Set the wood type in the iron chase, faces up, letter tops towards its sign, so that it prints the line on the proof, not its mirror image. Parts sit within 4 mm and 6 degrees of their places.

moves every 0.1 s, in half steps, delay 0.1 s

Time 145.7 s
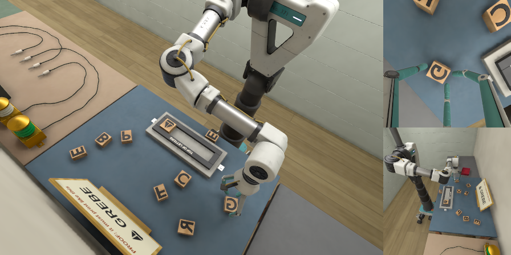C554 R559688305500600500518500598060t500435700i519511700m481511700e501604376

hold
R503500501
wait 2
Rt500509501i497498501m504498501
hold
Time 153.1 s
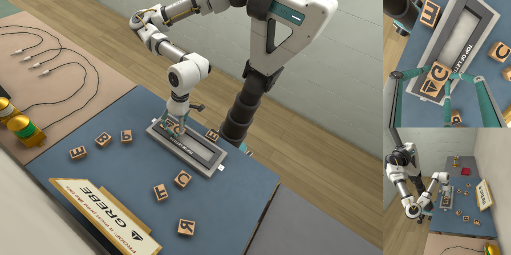C554 R502680366497600495440494420038t500446701i510507700m491507699e466618452

R496514499507500496500
R498512501
hold
R502502499
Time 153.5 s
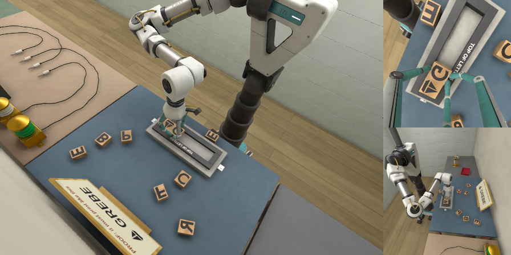C554 R501683366501600500440501420038t500446701i510507700m491507699e466618450

hold
hold
Rt500493500i503502499m497502499
Rt500491500
Rt500491500
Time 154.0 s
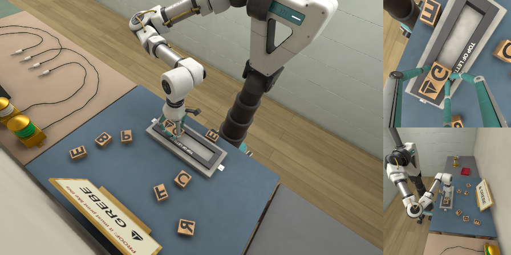C554 R501683366501600500440501420039t500445701i510507699m491507699e466619450

Rt500496500i505503501m495503501
Rt500499499i506503501m494503501
Rm494502501
Rt500499499i503501500
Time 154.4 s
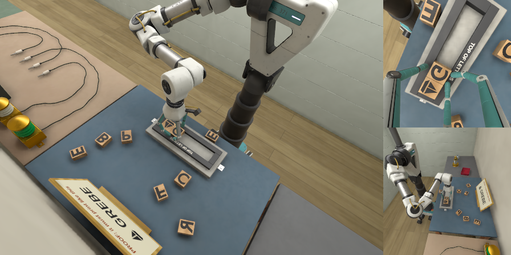C554 R501683366501600500440501420054t500437701i516510699m485510699e466619450

hold
Rt500499500
Rt500499500
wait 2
R501484497
R501468491
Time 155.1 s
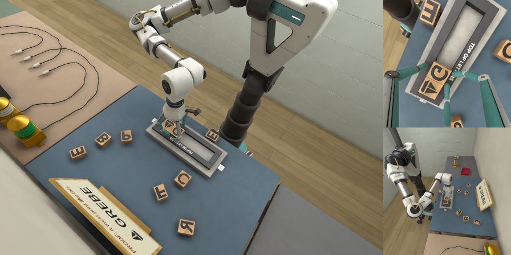C554 R501683366501600500440501420059t500435700i519511699m482511699e466619450

R507458462500496500500
R514458433500490500500
R522470399500474500500
R530480375500456500500
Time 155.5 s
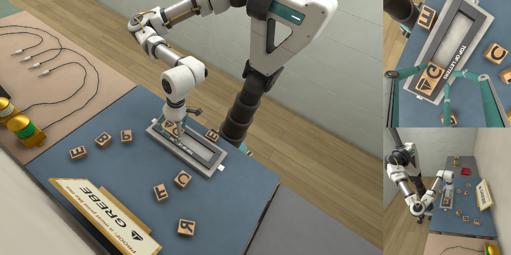C554 R501678360501600500443501418059t500435700i519511699m482511699e466617445

R534490370500436500500
R537494373498422501500
R538496381498412501500
R538496387498408501500
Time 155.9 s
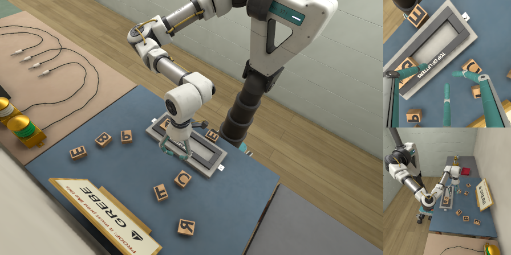C554 R507676339502600501475501403059t500435700i519511699m482511699e469616424

R537496392498408501500e531464400
R538496394496408501500e534462403
R536496396496408501500
R537496398496408501500
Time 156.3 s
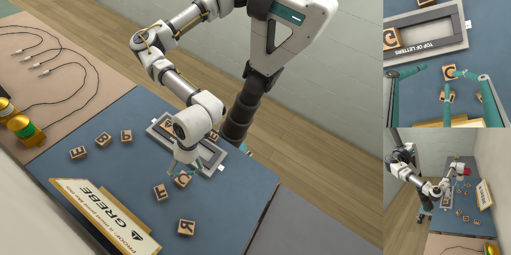C554 R512676321501600501526501403059t500435700i519511699m482511699e475611407

R536498401498406501500
R534498403498406501500
R532496404498406501500
R531498404498408501500
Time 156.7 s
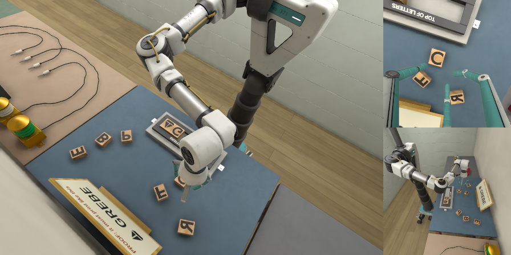C554 R517676305501600501570500429059t500435700i519511699m482511699e483605392

R531500398498412501500
R528504390498420501500
R526514395498438501500
R521522407498456501500
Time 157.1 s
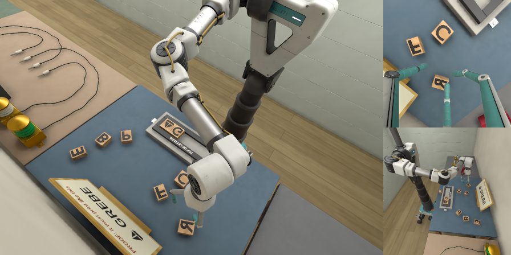C554 R522677288501600501595499469059t500435700i519511699m482511699e495600378

R516528436
R509528463497488503500
R504522486
R501514496
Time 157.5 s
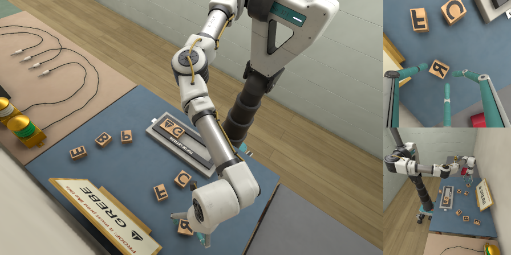C554 R524681278500600501599500484059t500435700i519511699m482511699e510598369

hold
R503500501500500500500
R503498501
hold
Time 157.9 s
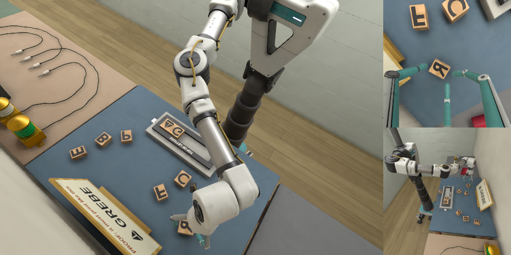C554 R524683277500600500599500484059t500435700i519511699m482511699e512599368

hold
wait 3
R501498504
hold
hold
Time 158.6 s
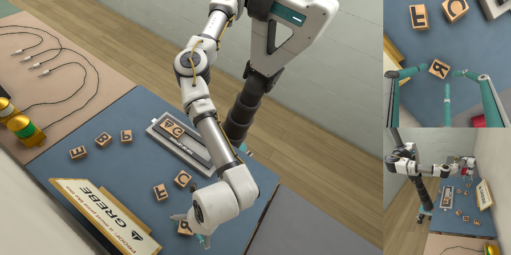C554 R524683277500600500599500484059t500435700i519511699m482511699e512599368

hold
hold
R501504504
R500512506
R500520506
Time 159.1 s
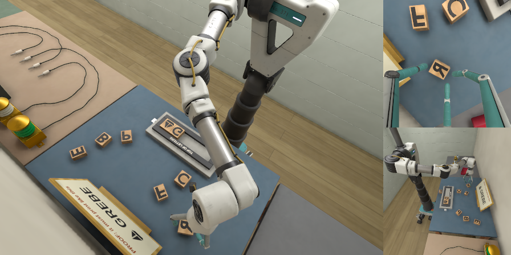C554 R524683278500600500599500484059t500435700i519511699m482511699e512599368

R499524504
R501524504500498500500
R503520503
R503514501
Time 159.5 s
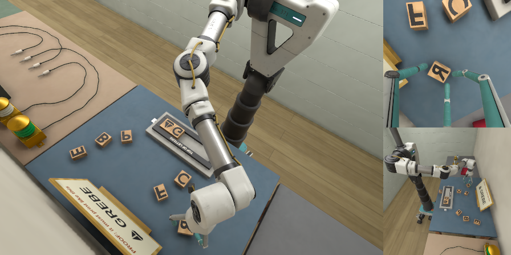C554 R523687278500600500599500484059t500435700i519511699m482511699e512601369

R503506501
hold
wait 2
Rt500509500i497498501m503498501
hold
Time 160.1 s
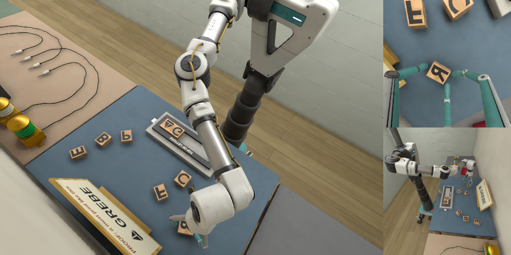C554 R523689278500600500599500485059t500435700i519511699m482511699e513602369

Rt500509501i497498501m503498501
Rt500509500i496497500m505497500
Rt500508499i495497499m505497499
Rt500508500i495497499m506496499
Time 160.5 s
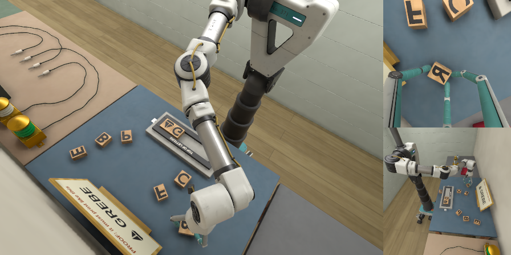C554 R523689278500600500599500485046t500446700i515509701m485509701e513602369

Rt500509500i495495499m506495498
Ri495494498m505493497
Ri495492498m504491498
Ri496491498m504491498
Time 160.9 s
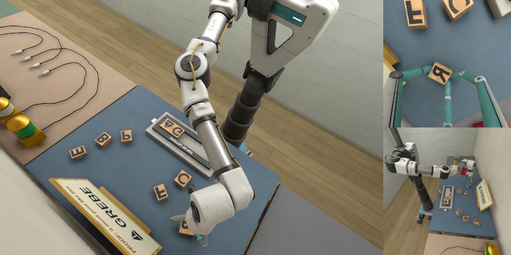C554 R523689278500600500599500485040t500448700i512509700m490509700e513602369

hold
hold
R503480501e496486499
R501462504e484478501
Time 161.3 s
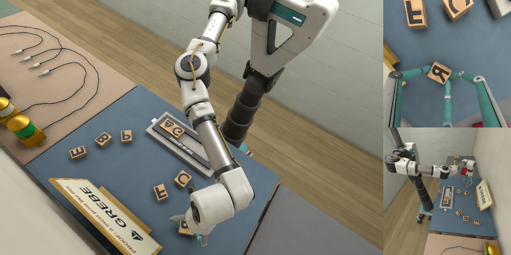C554 R523689278500600500599500485039t500447700i510507700m491507700e513602369

R501434516498498501500e455470510
R501418537498494501500
R499418576498484501500
R498434612499470503500
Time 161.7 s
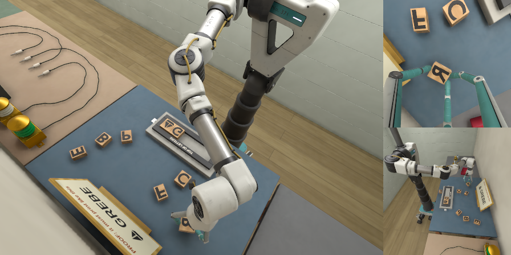C554 R523681280500600500599500486039t500447700i510507700m491507700e506598371

R497458642499456503500
R495476657497444505500
R496490665497436505500
R494498668497432505500
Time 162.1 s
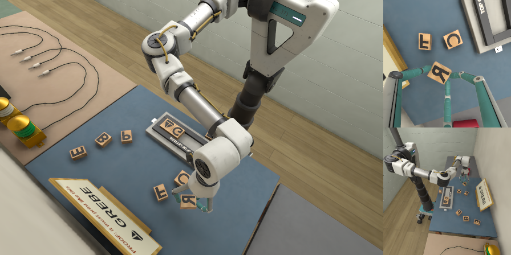C554 R522672299498600497600502506039t500447700i510507700m491507700e486597385

R494502668498430507500e411496618
R496502665498430507500e422490617
R495502663501430508500
R494500661501432508500
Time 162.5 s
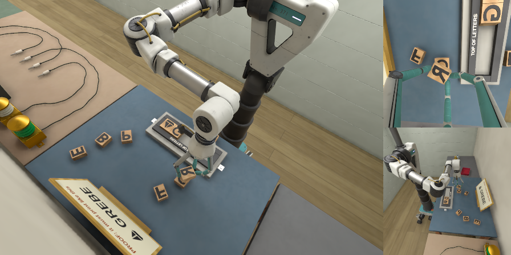C554 R521672326496600493590507543039t500447700i510507700m491507700e470598405

R492500660501438508500
R493502655501444508500
R495504642502458506500
R496508621501472504500
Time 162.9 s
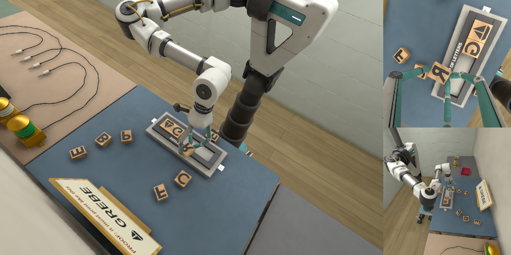C554 R519673352494599491568511572039t500447700i510507700m491507700e461596425

R500512586
R500518554
R502514527
R503510510503498501500
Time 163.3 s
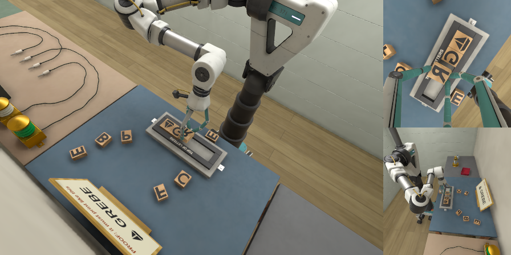C554 R518675368493599490559512580039t500447700i510507700m491507700e458596438

R503504503
hold
hold
hold
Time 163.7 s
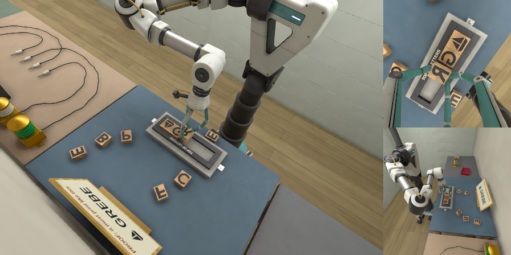C554 R518676369493599491558512580039t500447700i510507700m491507700e458597439

hold
hold
R504498499
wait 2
R502512499498502501500
R501522497
R500528500498502501500
R500524500
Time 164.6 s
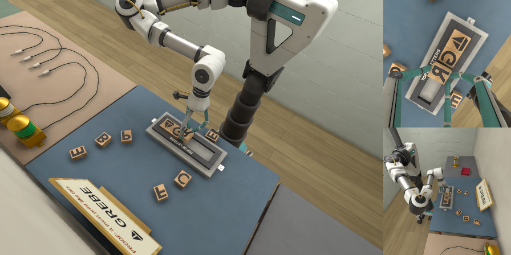C554 R518678369493599490559512580039t500447700i510507700m491507700e458598439

R503514501
R505506503504500499500
R502502499508500493500
R497502497515500489500
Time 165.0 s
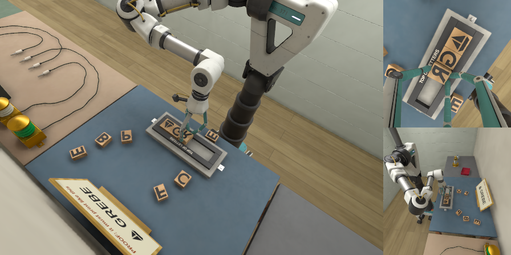C554 R518681369493599490559512580039t500447700i510507700m491507700e459600440

R494504495515500489500
R493508498512500492500
R495508497
R499508498
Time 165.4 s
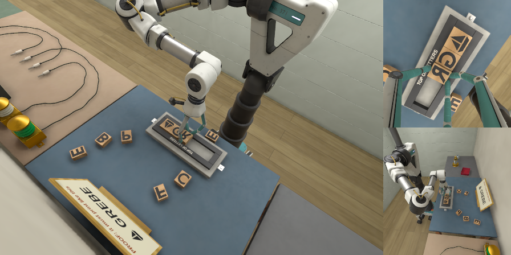C554 R517682369498600498560502580039t500447700i510507700m491507700e458598439

R502506499
hold
hold
Rt500491500i503502500m497502500
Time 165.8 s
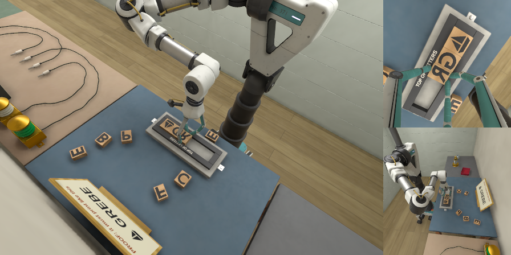C554 R516683369499600499560501580039t500447700i510507700m491507700e458599438

Ri503502499m497502499
Rt500491500
Rt500491499i504501499m497501499
Rt500494499i505502500m495502500
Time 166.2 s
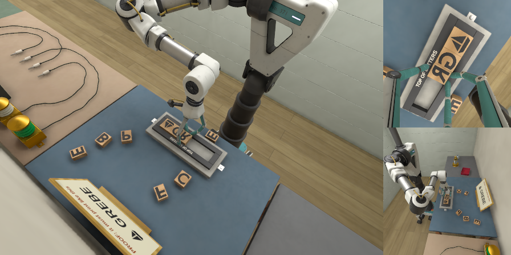C554 R516684369499600499560501580049t500438700i513509699m488509699e459599438

Rt500497500i506503501m495502501
Rt500501500i504502501
Rt500502500m498501501
Ri503501501m496501501
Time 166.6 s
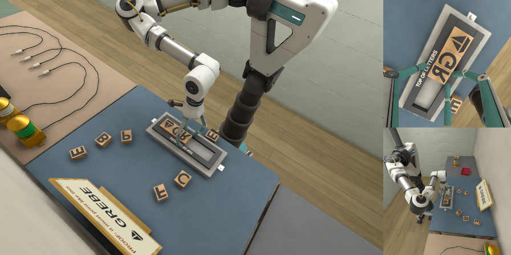C554 R516684369499600499560501580059t500434700i518511699m483511699e459599438

Rm495501501
Rm494502501
Ri502501501m495502501
Ri501501501m497502501
Rm500501501
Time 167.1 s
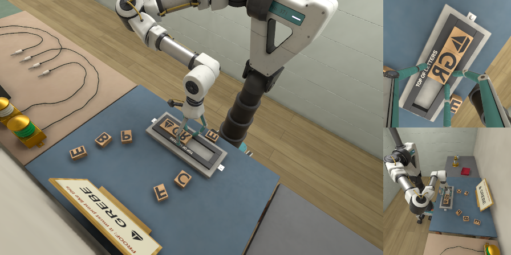C554 R516683369499600499560501580062t500434700i519511700m479512700e458599438

R503492501i500500501m502500500
R503478503i499500500m505500500
R487466498m502499499
R457458490500502500500i499500499
R424464484t500501500i500500499
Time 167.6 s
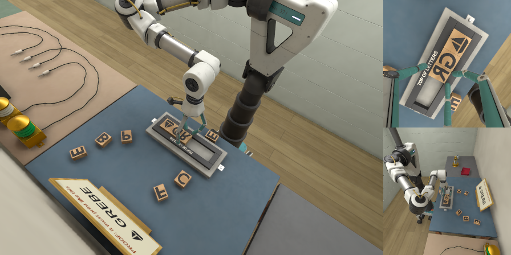C554 R515680369499600499560501580060t500434700i519511700m482512700e458597439

R397474478500506500500m499500500
R382484472500508500500
R373490471500512500500
R371494470500514500500
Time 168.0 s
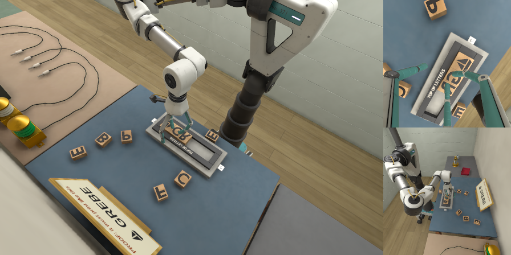C554 R499677366500600499562501578059t500435700i519511700m481511700e456592445

R371496470500516500500e495478523
R371498470500516500500e496482514
R371498470501518502500e497482503
R371498470501518502500
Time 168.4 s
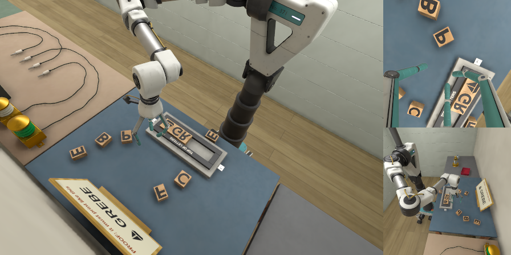C554 R477676361500600500569500573059t500435700i519512700m481511700e455588448

R371496470501518502500
R371496470500518500500
R371496470498518501500
R371496470499518503500
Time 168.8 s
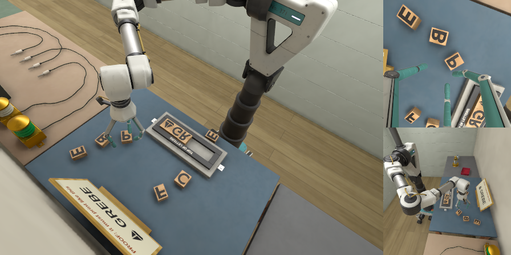C554 R456676356501600500576499565059t500435700i519512700m481511700e455586446

R371496470499518503500
R371498470501516502500
R371500470501514502500e511502434
R380508473501510502500e514500431
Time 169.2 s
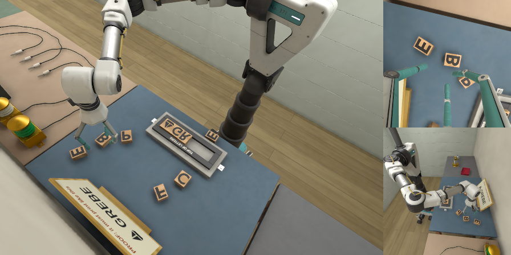C554 R434676351501600500582499558059t500435700i519512700m481511700e456587440

R395518474
R421526483499504503500
R453530490
R478526496
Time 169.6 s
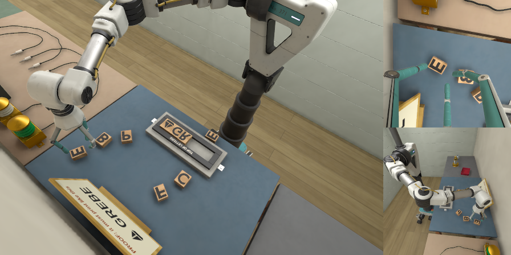C554 R418680347501600500584499554059t500435700i519512700m481511700e458587428

R492516501
R498506501
hold
hold
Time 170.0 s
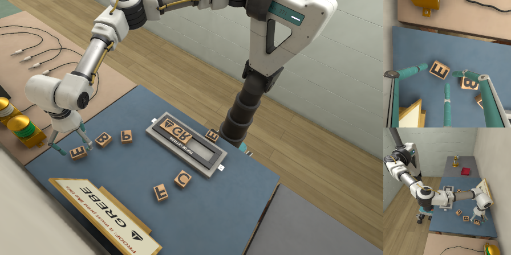C554 R415683346500600500584500554059t500435700i519512700m481511700e459589426

R504498501
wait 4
R504496501
hold
hold
R504512501
R504526501
R504532501
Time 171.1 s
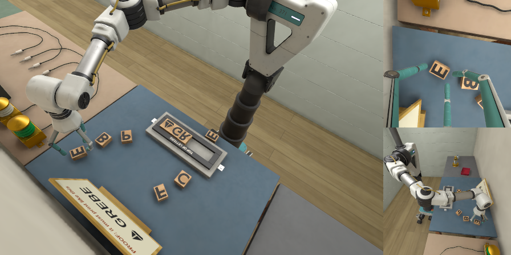C554 R416683346500600500584500554059t500435700i519512700m481511700e459590426

R504526501
R504514501
hold
hold
